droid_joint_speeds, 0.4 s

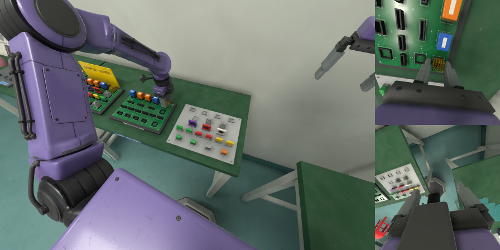R joints 131 23 67 58 -6 -134 81, 570 -187 321, 0 0 -100, 0 -100 0, 94. L joints 146 25 0 99 -13 -56 -64, 507 360 37, 0 0 -100, 99 12 0, 34. Torso joints 642. Camera 114 33 541, 51 27 -82, 46 -89 0

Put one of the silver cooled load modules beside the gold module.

[0.00, 0.01, 0.00, 0.01, 0.00, 0.00, 0.00, 0.00, 0.16, -0.19, 0.14, 0.08, 0.17, -0.15, 0.20, 0.59, 0.000]
